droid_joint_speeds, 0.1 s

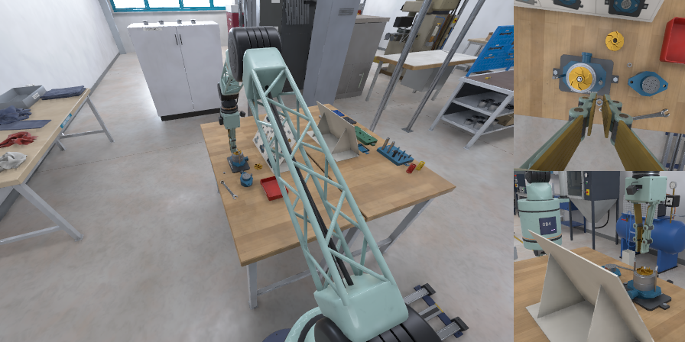R joints 1 59 65 0 55 -89, 1029 -13 174, 1 0 -100, -100 2 -1, 12. Torso joints 281. Camera 58 182 858, 70 -25 -66, -34 -94 0

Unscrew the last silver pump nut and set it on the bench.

[-0.10, -0.12, 0.57, 0.03, -0.46, 1.22, 0.95, 0.000]
